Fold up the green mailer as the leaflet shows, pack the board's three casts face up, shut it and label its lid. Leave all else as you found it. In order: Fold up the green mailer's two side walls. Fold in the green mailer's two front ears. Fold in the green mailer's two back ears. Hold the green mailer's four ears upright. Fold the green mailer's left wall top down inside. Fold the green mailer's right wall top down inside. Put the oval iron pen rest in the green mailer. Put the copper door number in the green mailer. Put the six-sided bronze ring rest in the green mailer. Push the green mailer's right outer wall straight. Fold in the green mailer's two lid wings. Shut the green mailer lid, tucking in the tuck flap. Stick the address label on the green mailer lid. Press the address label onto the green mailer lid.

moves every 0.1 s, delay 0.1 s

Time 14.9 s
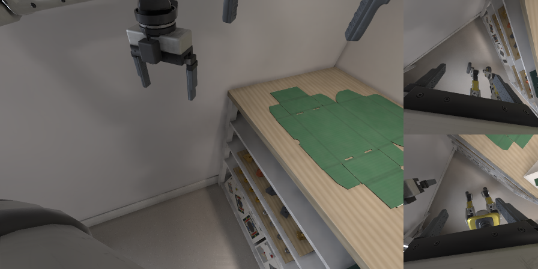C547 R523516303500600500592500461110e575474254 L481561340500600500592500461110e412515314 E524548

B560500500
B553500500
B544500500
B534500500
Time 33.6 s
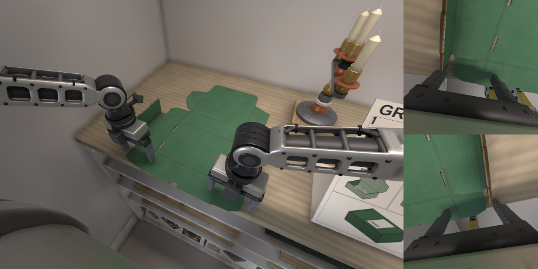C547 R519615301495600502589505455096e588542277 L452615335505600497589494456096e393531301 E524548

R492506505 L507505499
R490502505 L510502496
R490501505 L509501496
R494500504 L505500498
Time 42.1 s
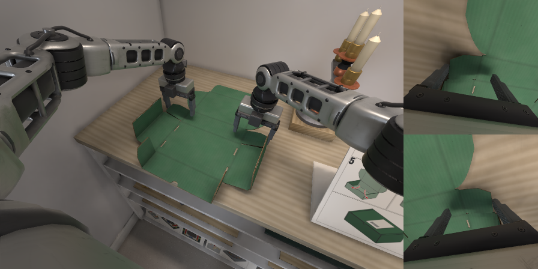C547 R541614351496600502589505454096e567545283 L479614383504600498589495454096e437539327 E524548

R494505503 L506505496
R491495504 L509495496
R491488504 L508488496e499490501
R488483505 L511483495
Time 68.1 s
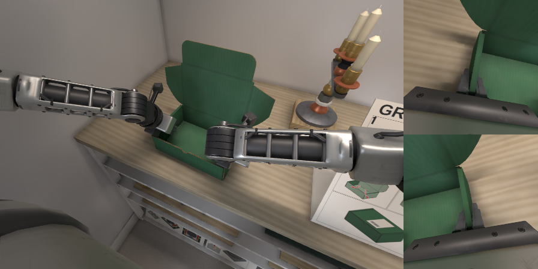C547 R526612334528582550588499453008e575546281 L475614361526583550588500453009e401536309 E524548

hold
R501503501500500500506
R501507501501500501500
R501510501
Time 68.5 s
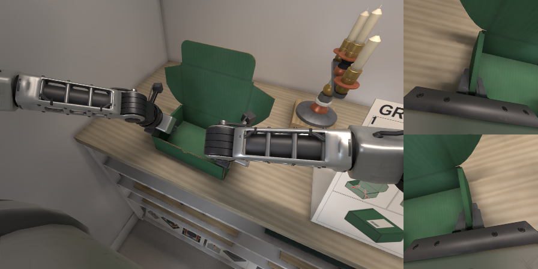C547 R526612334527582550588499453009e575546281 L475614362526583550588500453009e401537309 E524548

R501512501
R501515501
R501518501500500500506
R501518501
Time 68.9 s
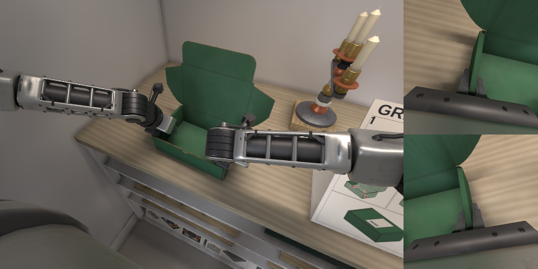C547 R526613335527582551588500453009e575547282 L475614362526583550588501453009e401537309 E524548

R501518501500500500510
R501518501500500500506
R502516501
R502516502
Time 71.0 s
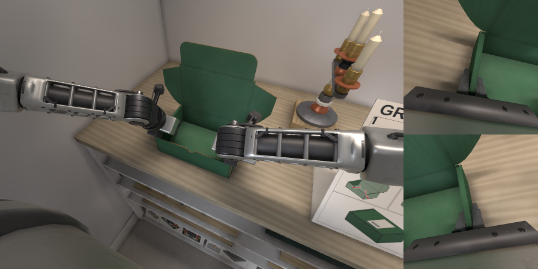C547 R531613339519583553594500466009e584543278 L477613358518583554594501467009e405539311 E524548

R524500525501478500500e521489492 L516500481501479499500
R521502524500480500500 L517501483500480499500
R518503522500482500500 L517502484500482499500
R514503519500485500517 L515503485500485500517
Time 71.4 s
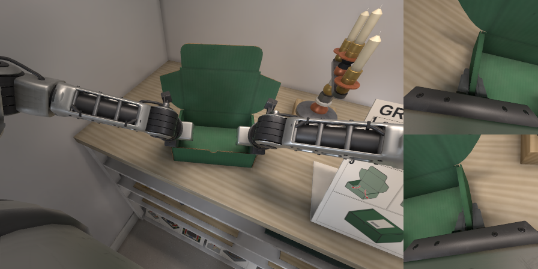C547 R540613348503582557600500495009e591540276 L483613352503582557600500495009e413544316 E524548

R508504511501491500500 L510503490500492500500
R504503505
R502504501500501499500
R502502500500501499510 L499502500500500500510
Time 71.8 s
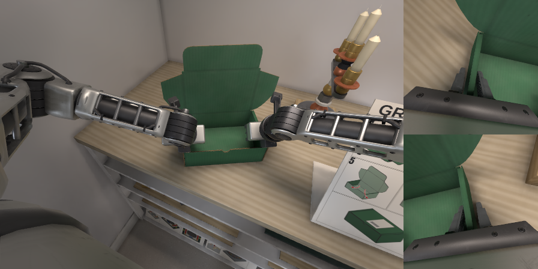C547 R544613354493582557599501510026e593539275 L487613348495582557600500509026e421547320 E524548

R501492499498502500500 L499492500498501500500e497492501
R502479496495502501509 L499479499495502499509e491485500
R502463490489501502500 L499463493489502496500e485478497
R503454483484500503506 L499455485484501495504e483474496
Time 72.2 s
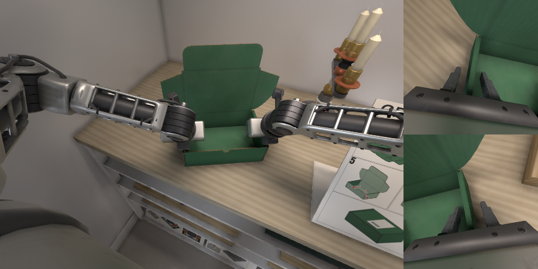C547 R544607352494585552600502508045e594532274 L487607347497585552600499508045e417541319 E524548

R501449479484500503500 L503456484486503496500
R500449478487500503503 L508462487489506497500
R498450477e509469490 L512468491494509499500
R499451476497501500500 L515474495499510501496
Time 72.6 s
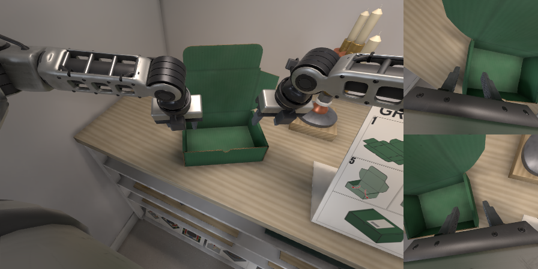C547 R545588345491593536599507508054e597523272 L488591342504593537600494504049e414535318 E524548

R506454474499504499500 L517476496501511502500
R514458472500508499503 L518477496501512502500
R523463468500513498500 L517477496501512502500
R530466466500517497500e519475470 L517477496501511501497
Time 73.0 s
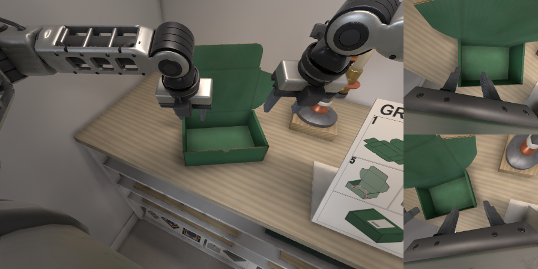C547 R549566332494593535600506500057e605508262 L496578340509593535599496485045e420530322 E524548

R533467465500518497500 L517477496501511501500
R534468464500519497503 L517477496501511502500
R535468464500519497500 L517477496501511502500
R533470466500518497500 L516479496501511501500e513488504
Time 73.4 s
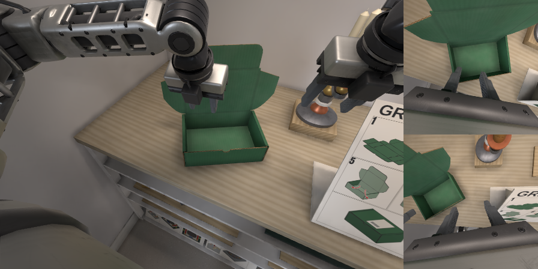C547 R563552318507593536596502474060e613500248 L503569338512593535595499469042e426526324 E524548

R521481478500511498500 L510487497501507500500e507491502
L504495499501502500497
hold
R500501501500501499500 L500501501500500500500
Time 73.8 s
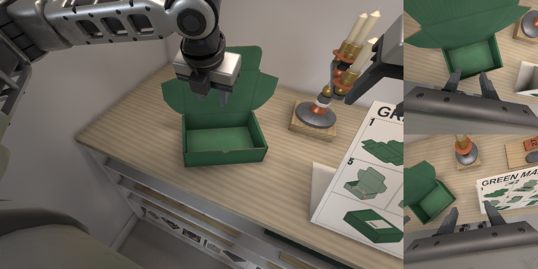C547 R570546310514593535592501462060e616499243 L507565337515593535592500461041e428524325 E524548

hold
hold
hold
hold
B500500504
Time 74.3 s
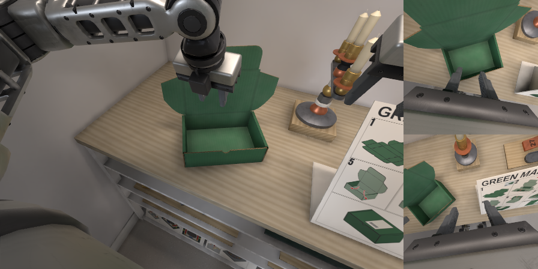C547 R570546310515593535592500461060e615498243 L507565337515593535592500461039e428524325 E524548

B500500510
B500500517
B500500524
L499500500 B500500531
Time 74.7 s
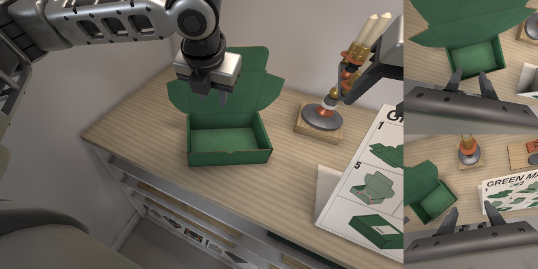C547 R570546311515593535592500461060e615498242 L507565337515593535592500461039e429524326 E524548

B500500538
B500500544
R499500501 B500500550
L499500500 B500500555
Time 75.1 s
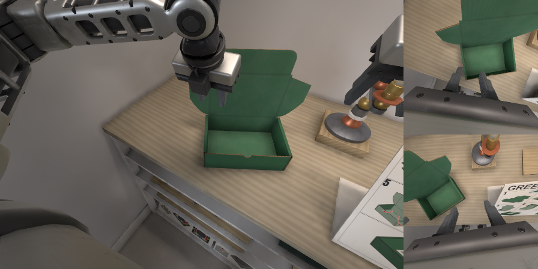C547 R570546311515593535592500461060e616498241 L507565337515593535592500461039e429524326 E524548

B500500560
B500500565
B500500570
B500500574
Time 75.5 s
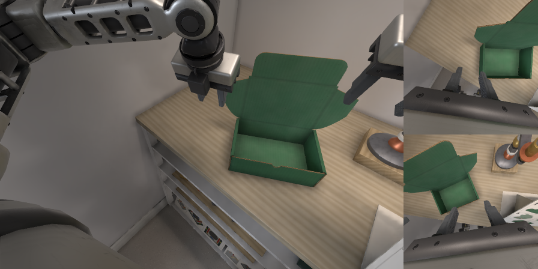C547 R570546311515593535592500461060e615498243 L506565337515593535592500461039e427524325 E524548

B500500578
B500500580
R499500500 B500500582
B500500584
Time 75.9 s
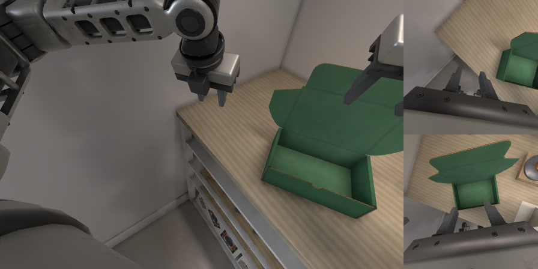C547 R570546311515593535592500461060e615498243 L506565337515593535592500461039e427524325 E524548

B500500585
L499500500 B500500585
B500500585
L500500500 B500500585
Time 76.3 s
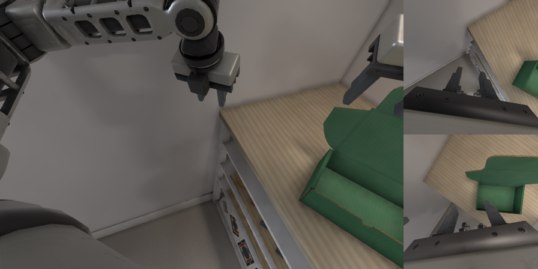C547 R570546311515593535592500461060e615498243 L506565337515593535592500461039e427524325 E524548

B500500584
B500500581
B500500578
B500500576
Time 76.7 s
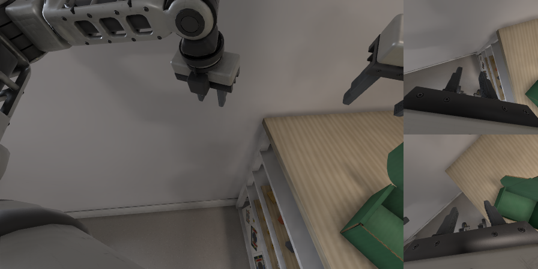C547 R570546311515593535592500461060e616498240 L506565337515593535592500461039e430524327 E524548

B500500573
B500500568
B500500563
R501500499 B500500558
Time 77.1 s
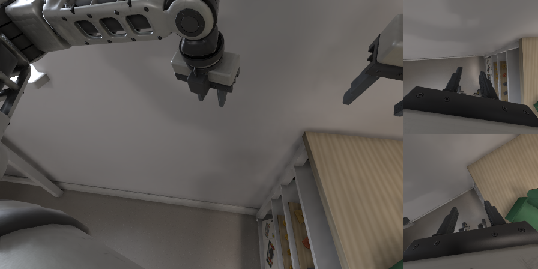C547 R570546311515593535592500461060e616498240 L506565337515593535592500461039e430524326 E524548

L501500500 B500500553
B500500547
B500500541
B500500534
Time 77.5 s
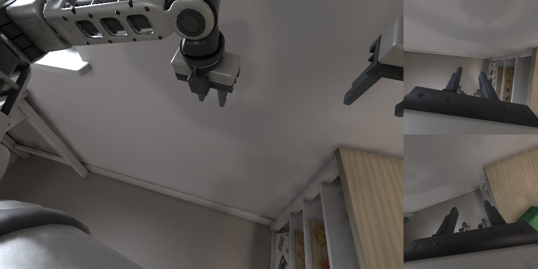C547 R570546311515593535592500461060e616498241 L507565337515593535592500461039e429524326 E524548

B500500528
B500500521
R501500500 L501500500 B500500514
R501500499
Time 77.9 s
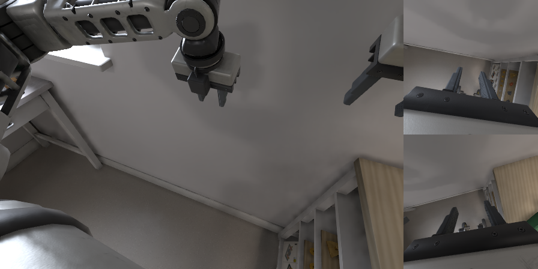C547 R570546311515593535592500461060e615498243 L507565337515593535592500461039e428524325 E524548

B496500501
B487500500
B474500500
R499499498500500500500 B462500500
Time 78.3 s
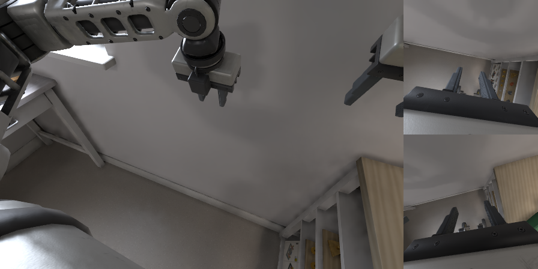C548 R570547310515593535592500461060e616498243 L507565337514593534592500461039e428524326 E524548

B452500500
B445500500
B439500500
B435500500
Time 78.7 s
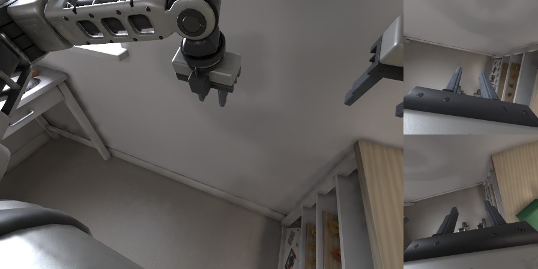C547 R570546310515593534592500461060e615499243 L507565337515593535592500461039e428524325 E524548

B434500500
B436500500
B441500500
B447500500
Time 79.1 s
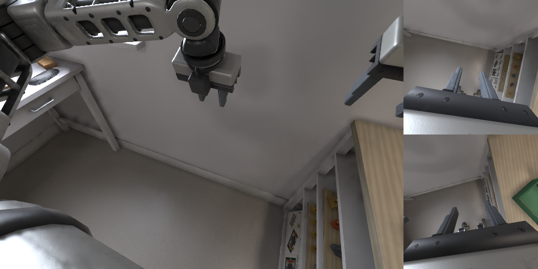C547 R570546310515593535592500461060e615499243 L507565337515593535592500461039e428524325 E524548

B455500500
B465500500
B477500500
B489500500
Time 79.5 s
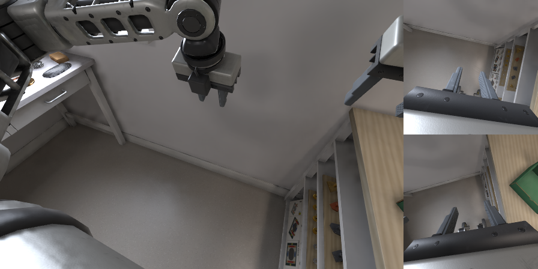C547 R570546310515593535592500461060e616499244 L507565337515593535592500461039e428524327 E524548

B497500494
B501500479
R501500500 L501500500 B501500462
L502500499 B500500447
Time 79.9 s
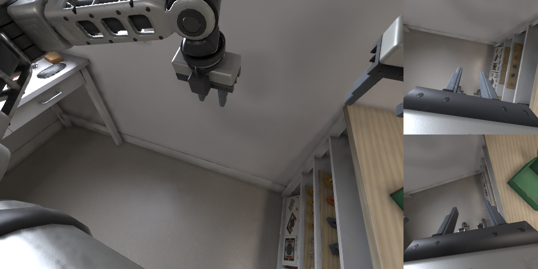C547 R570546310515593535592500461060e615499244 L507565337515593535592500461039e426524324 E524548

B499500438
L501500499 B499500436
R500500499 B499500440
B500500450
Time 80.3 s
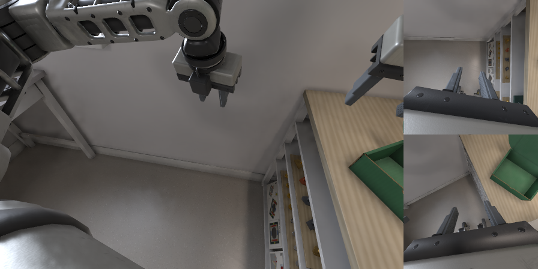C547 R570546310515593535592500461060e615499243 L507565337514593535592500461039e428524325 E524548

R500500500 B500500465
L499500501 B500500483
R499500501
R498500501 L498500500
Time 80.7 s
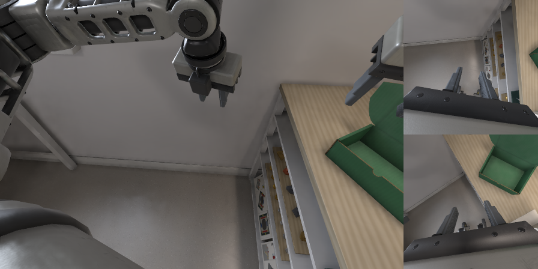C547 R570546310515593535592500461060e615499243 L507565337514593535592500461039e428524325 E524548

R499500501 L499500500
hold
hold
hold
hold
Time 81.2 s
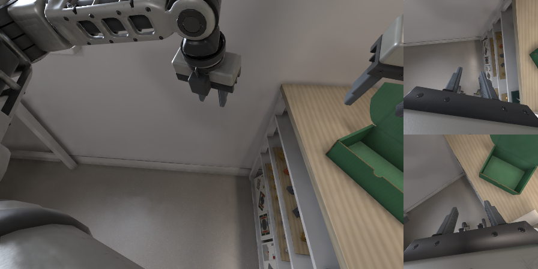C547 R570546310515593535592500461060e615499243 L507565337515593535592500461039e428524325 E524548

E488499
E463497
E429494
E396490
E371488
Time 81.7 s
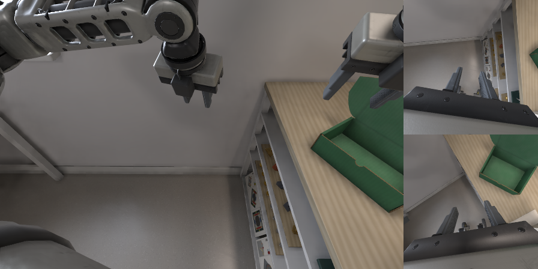C547 R555547321508593537598500478060e611499263 L488565336508593537598500478039e412525310 E514547

E357486
E355486
E366487
E390490
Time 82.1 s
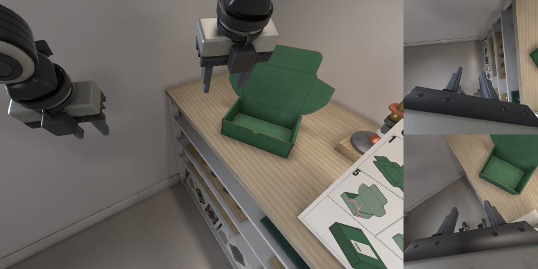C543 R495548334486593535593500537060e574500318 L431567309486593535593500537039e383526245 E479544

E423493
hold
hold
hold
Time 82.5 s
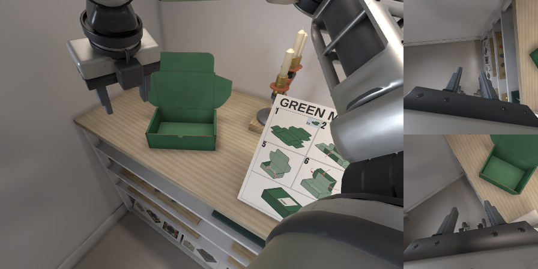C542 R462548326476593529577500564060e543501335 L410567282476593529577500564039e384526206 E461542

hold
hold
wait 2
R480473509500496516500
R462445519500491532500
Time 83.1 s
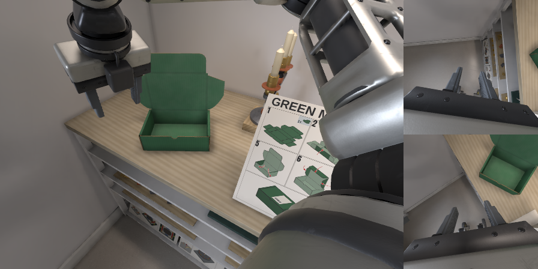C541 R460548325475593528575500566060e541501336 L409567280475593528575500566039e385526204 E460542

R462429524502490537500e527507501
R469425524505491537500e524506500
R477420522508492536500e521507500
R485418520510493534500e518507500
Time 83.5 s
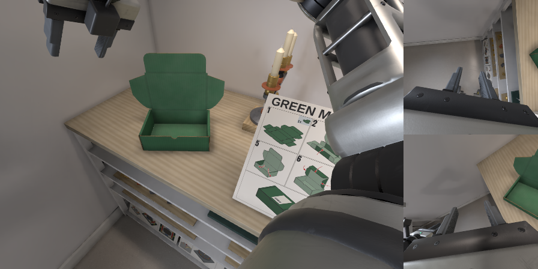C541 R445522334431569524558532575060e550503337 L409567280475593528575500566039e385526204 E460542

R493416516512494533500e515505499
R499415511513495533503e513505499
R505414505514495533500e511504499
R509415498515495533500e507503499
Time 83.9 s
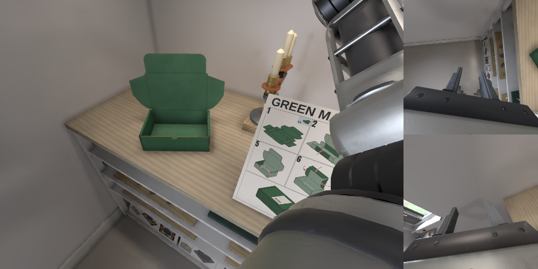C541 R441486340406524523532542585063e557506337 L409567280475593528575500566039e385526204 E460542

R514416488515494533500e504503500
R519419478515493533500e498504502
R524423469514492534500e491509505
R529429461513490534500e480516509
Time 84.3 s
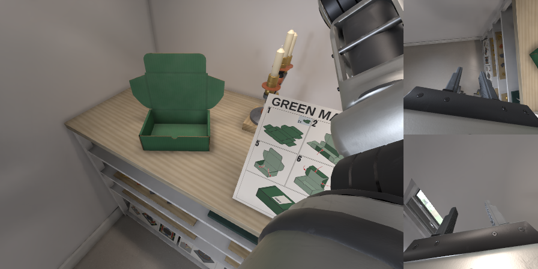C541 R447451336405474515506532595063e558506337 L409567280475593528575500566039e385526204 E460542

R538435459511489534500e468525512
R549441461508489534500e456534513
R561450470505491535500e448536509
R571457480502493536503e445537504
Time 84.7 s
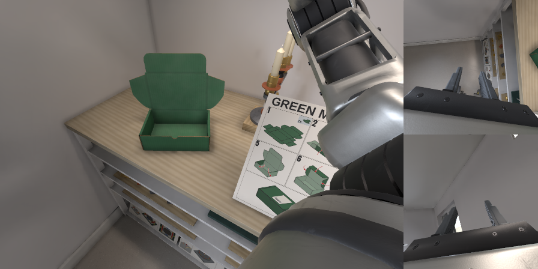C541 R466420318433426493477511597063e541519342 L409567280475593528575500566039e385526204 E460542

R578467493498495535500
R582477504496497534500
R584488514494500532500
R583497521492501531500
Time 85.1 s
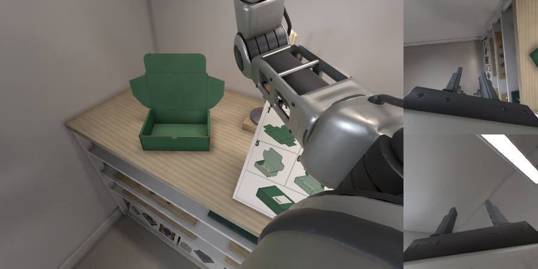C541 R495408315471405491469501595066e525528340 L409567280475593528575500566039e385526204 E460542

R582505525490503529500
R579512527488505528500
R578519529487506527500e463500481
R576526529486507527500e467496481
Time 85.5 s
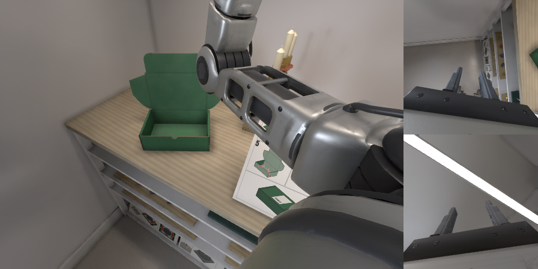C541 R529409325512401505473502596066e508533334 L409567280475593528575500566039e385526204 E460542

R574532529484508526500
R572538527483508525500
R569544525482508524500
R567549523480509524500
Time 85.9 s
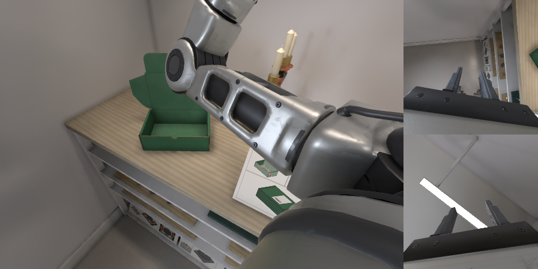C541 R561422338548415523482515597066e497530327 L409567280475593528575500566039e385526204 E460542

R564553520479509525500
R561557516478509525500
R557562512476508524500e492456479
R555566509474507524503e499452480
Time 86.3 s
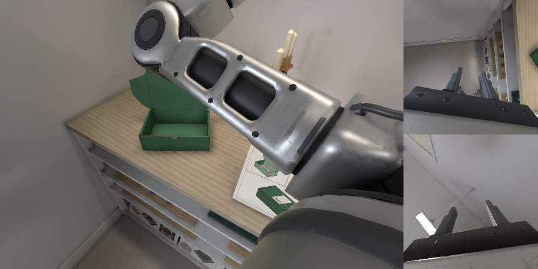C541 R588444346576445535485538591066e489517318 L409567280475593528575500566039e385526204 E460542

R551570505472506524500
R546571501471504524500
R538568498471501523500
R530562497473499521500e529447479
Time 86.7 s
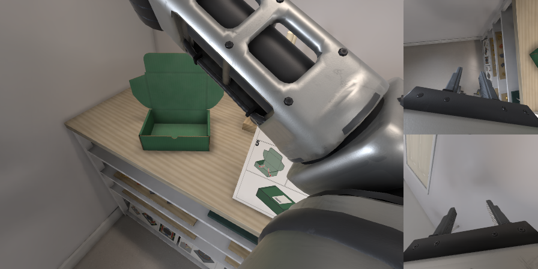C541 R610472349591490540476566571069e492495310 L409567280475593528575500566039e385526204 E460542

R527563496472496520500e531472502
R527573495467493523500e539483518
R525580493464489525500e548484520
R521582491463483525500e556483517
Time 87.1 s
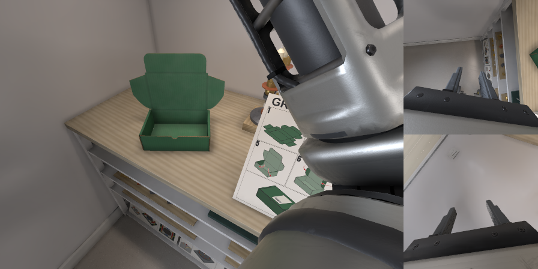C541 R623501348585535540451579536069e506480309 L409567280475593528575500566039e385526204 E460542

R515581492464477524500e562486514
R510581494465472523500e567492513
R507580494467467523503e570500512
R504579493470464522500e571509512
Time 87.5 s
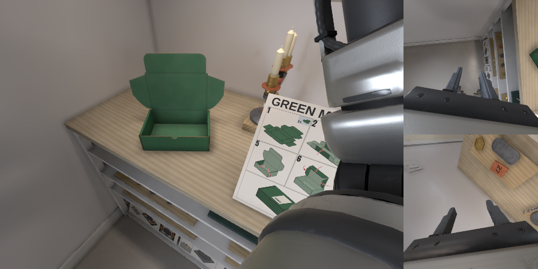C541 R630536345553579529424560475069e532474316 L409567280475593528575500566039e385526204 E460542

R502573491475465520500e565517511
R501562488481471517500e554520508
R502549485487480513500e541523508
R503539483492488509500e528524510
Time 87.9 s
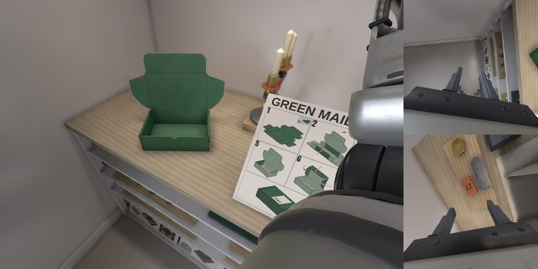C541 R631567341516598511439519423072e559481321 L409567280475593528575500566039e385526203 E460542

R505533482494492507500
R505531482495493507500
R504525485496495506500
R503512492
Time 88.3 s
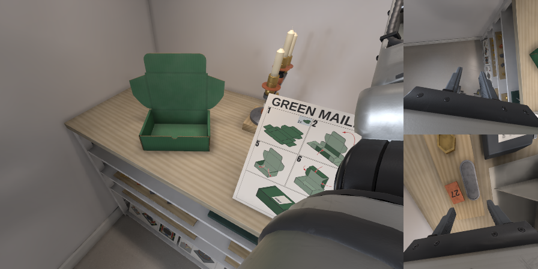C541 R633584332501600501451501413072e572492324 L409567280475593528575500566039e385526204 E460542

R501502498
R500499500500500499500
hold
hold
